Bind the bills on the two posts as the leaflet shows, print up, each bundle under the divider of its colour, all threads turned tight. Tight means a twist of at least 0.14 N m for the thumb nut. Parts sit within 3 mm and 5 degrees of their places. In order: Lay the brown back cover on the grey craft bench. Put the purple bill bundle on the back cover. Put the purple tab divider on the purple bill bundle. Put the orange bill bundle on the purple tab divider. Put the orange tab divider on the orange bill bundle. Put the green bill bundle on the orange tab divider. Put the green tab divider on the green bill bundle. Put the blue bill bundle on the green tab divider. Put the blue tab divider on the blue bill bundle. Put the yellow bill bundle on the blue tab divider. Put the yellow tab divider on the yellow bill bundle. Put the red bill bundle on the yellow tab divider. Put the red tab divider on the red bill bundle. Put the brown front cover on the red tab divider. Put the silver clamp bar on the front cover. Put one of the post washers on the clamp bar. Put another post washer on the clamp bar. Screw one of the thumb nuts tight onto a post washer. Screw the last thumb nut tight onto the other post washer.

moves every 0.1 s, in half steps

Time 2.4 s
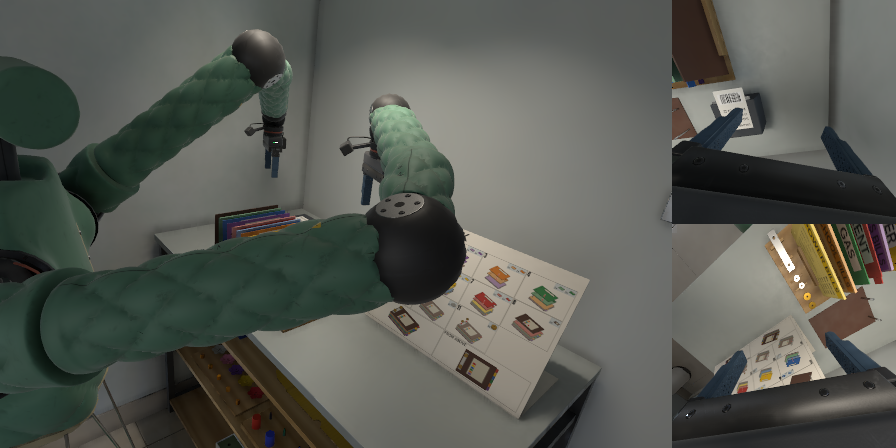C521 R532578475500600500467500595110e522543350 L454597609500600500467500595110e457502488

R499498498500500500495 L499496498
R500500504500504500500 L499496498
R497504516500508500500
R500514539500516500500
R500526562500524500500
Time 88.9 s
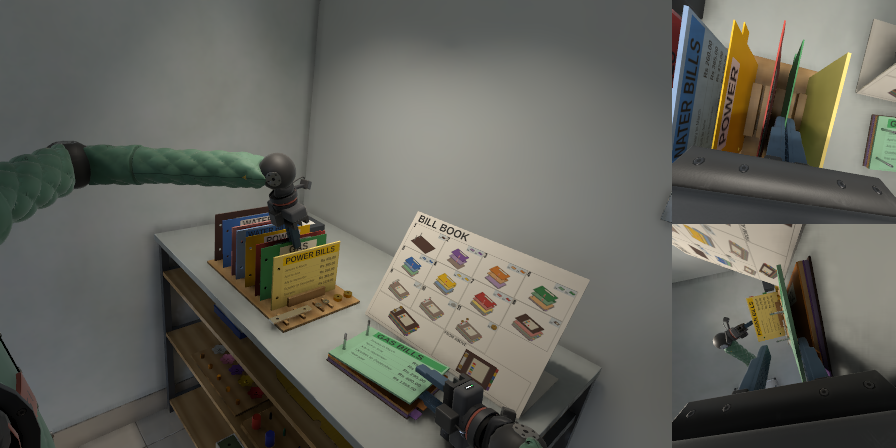C521 R555638411449514585509599490039e581601241 L487617503525595518564498423001e347573495

hold
L499498498
R504496492 L499490498
R511496483 L499476498
R522492468 L497452499
R534486453 L497424499
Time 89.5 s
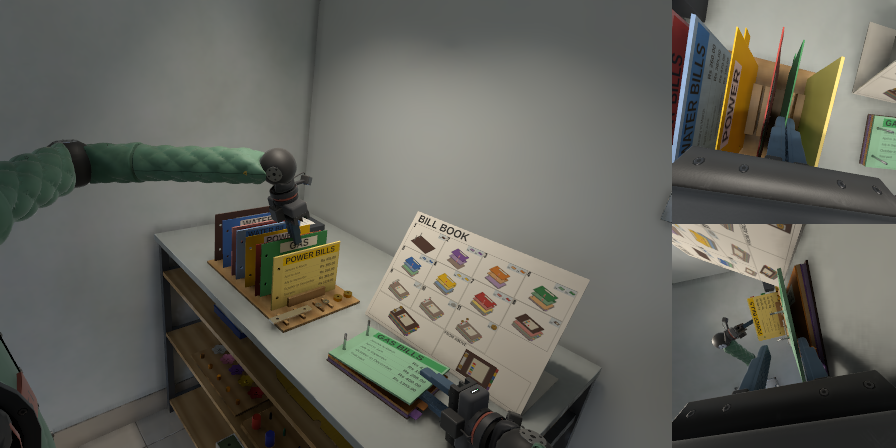C521 R558638408449514585509599490039e581600238 L487612503525595518564497423001e347572495

R535462451 L499402498
R531430456e501458468 L499388496e525464504
R508406476506496500500e505460485 L499386498e526460507
R483400500515488499500 L497384499e529462504
R457408522521482499500 L498392490496504500500e525468504
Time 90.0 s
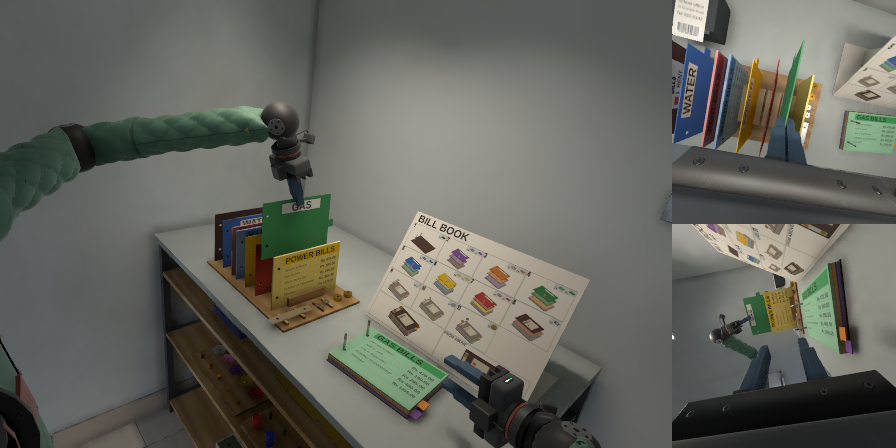C521 R562620400446509583510599495039e580591230 L487584502525595519564498423001e350562496

R438430540525478497500 L497414475484510497500e518476502
R427438551529476498500 L497436458477518496500e513490501
R428442553529476498500 L496464450473522495500
R426438553531474497500 L496480444470524494500
R429442550529476498500 L494488445470524494500
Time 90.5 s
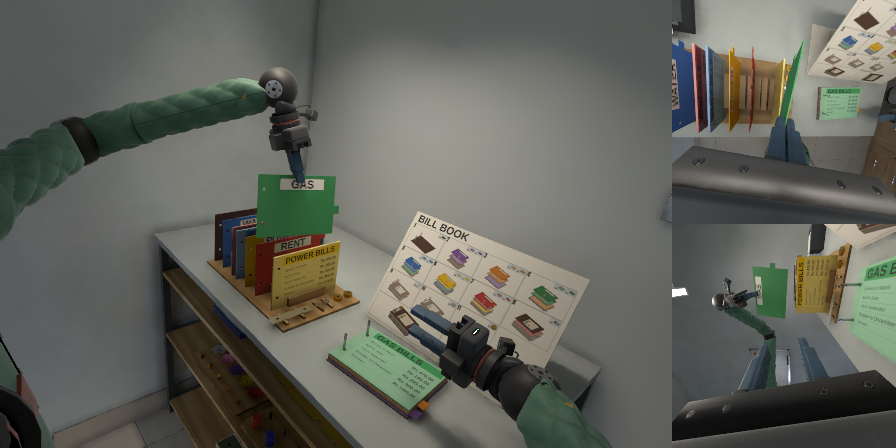C521 R545603413429492570511597522039e583600248 L487570492530595495551479416001e351560496

R425442550529476498486 L493486441468524495500
R426442547529476498500 L493486443468524495500
R428442548529476498500e499530611 L493486443468526495500
R430444548529476498500 L493486443470524494500
R432444547529476498500 L493484441470524494500
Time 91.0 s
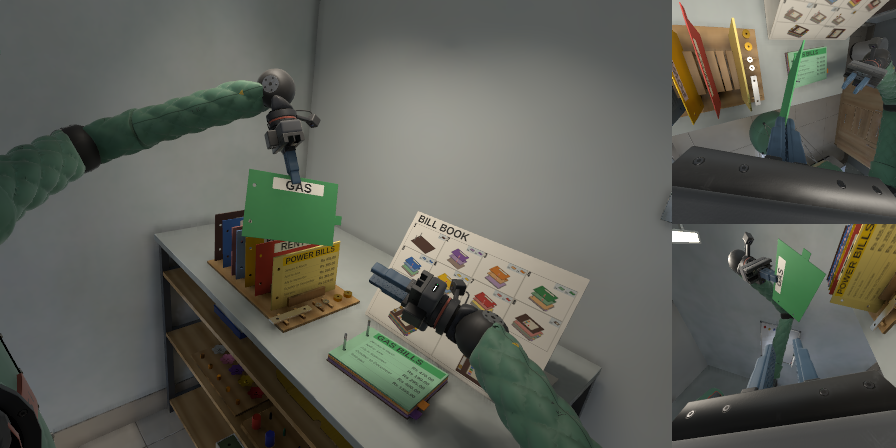C521 R526589427415478548505587548025e583608274 L485567477529588462530453417001e351564496

R436450541525478499500 L493482443468526495500
R450458532521484499500 L493484443468526495500
R468472518515490499500 L493484443469524497500
R484484508508494499500 L492482443471524496500
R494490500 L493482447473522495500
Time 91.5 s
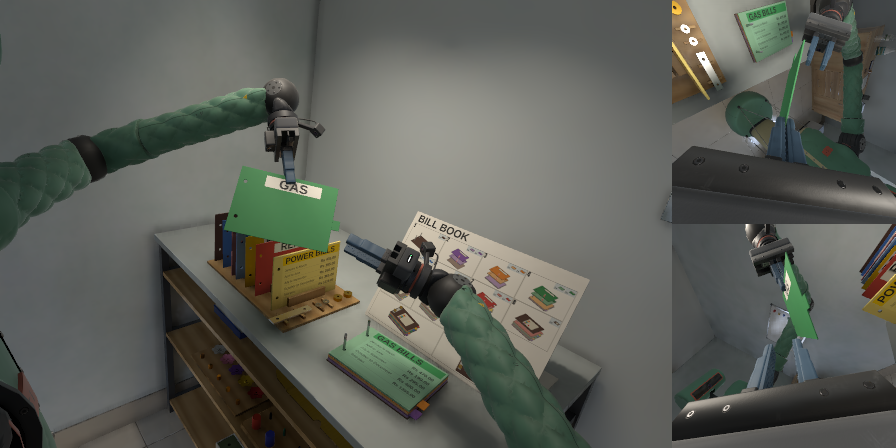C521 R515580435409473532499578562025e581612292 L483563463521572433510431429001e354570497

R497494497 L495486457477518496500
L496488472484512497500e518510502
Re499498509 L498492484491508499500e515506499
L499494492
hold
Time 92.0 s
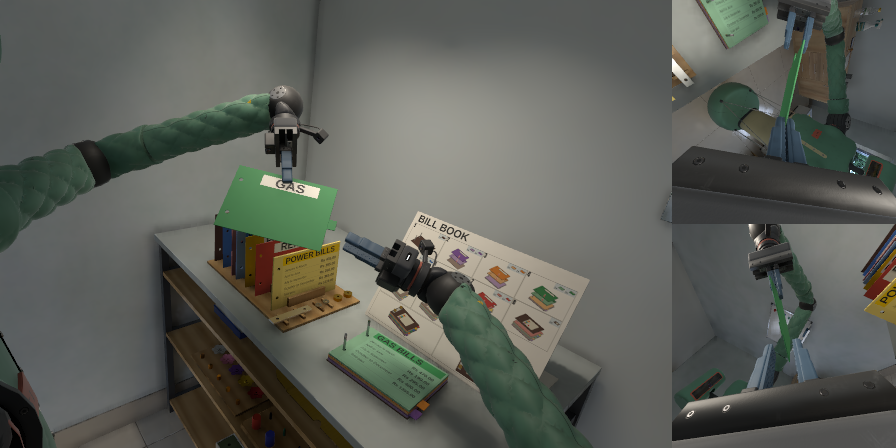C521 R514580435409473532499578563025e581611293 L482561457515562423501422437001e356572497

L499498496
hold
hold
R486494503
R471490507
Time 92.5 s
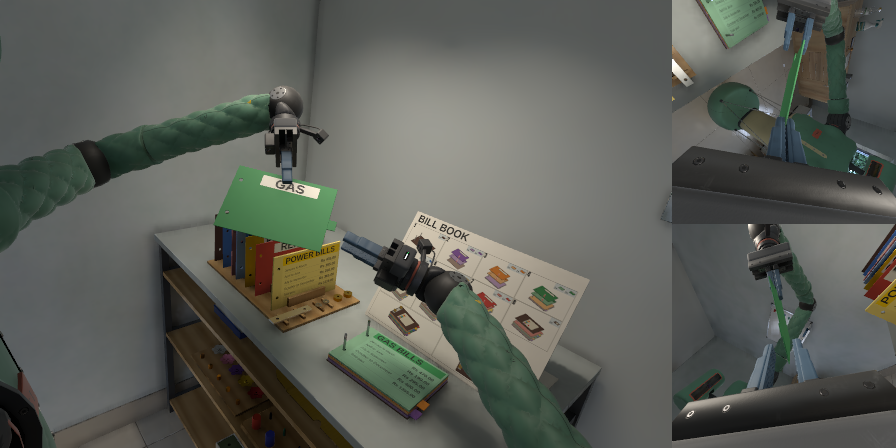C521 R512579435409473532498578562025e581611293 L482561457515562423501422437001e356572497

R454484513
R444480515
R450482515
R462486508
R482492503
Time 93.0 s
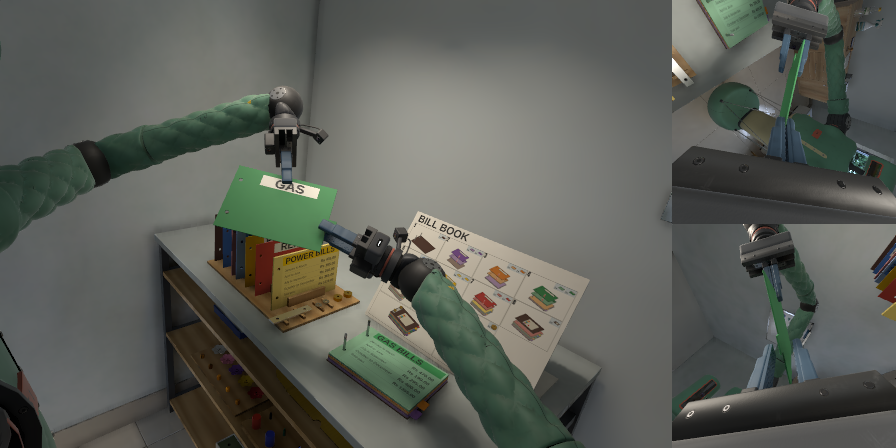C521 R500576439409473532499578562025e579612300 L482561457515562423501422437001e356572497

hold
R501496497
R499496496500500500475
R499496496
hold
hold
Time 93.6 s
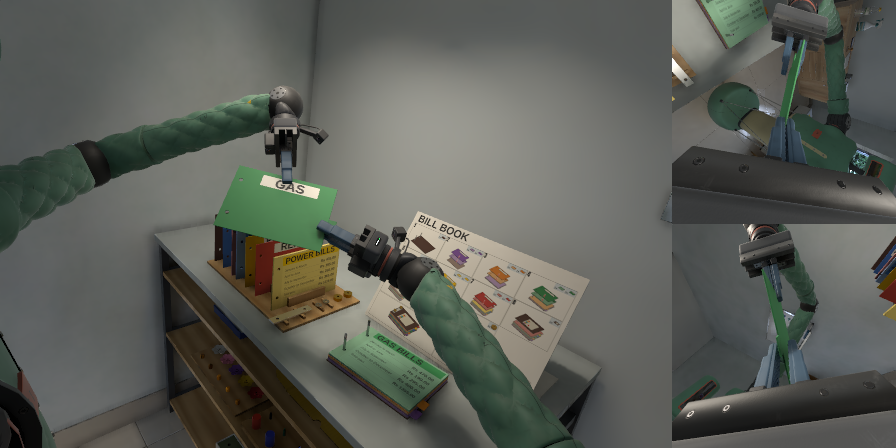C521 R500576439409473532499578562003e579611301 L482561457515562423501422437001e356572497

hold
hold
L500496496499500498513
hold
hold
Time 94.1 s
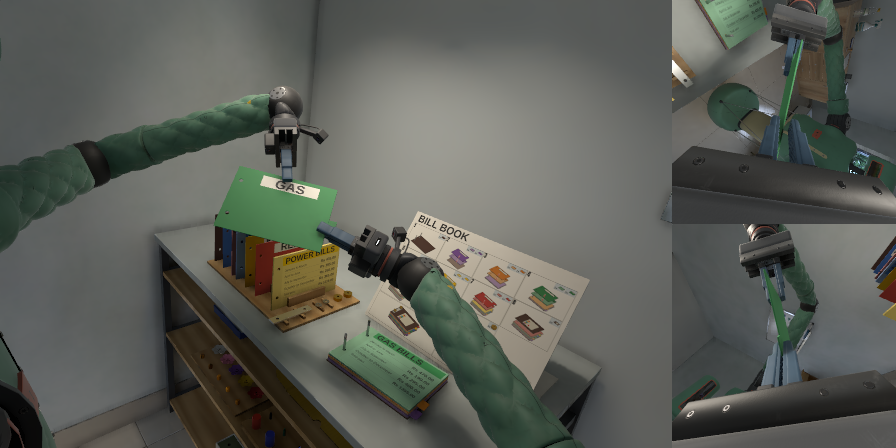C521 R500576439409473532499578562001e579611301 L482561457515562423501422438014e356572497

hold
L499496498
L496488508
R501498497 L494480519
R508502493498502501500 L490470542503498501500
R520510486494506502500 L487470563507494502500
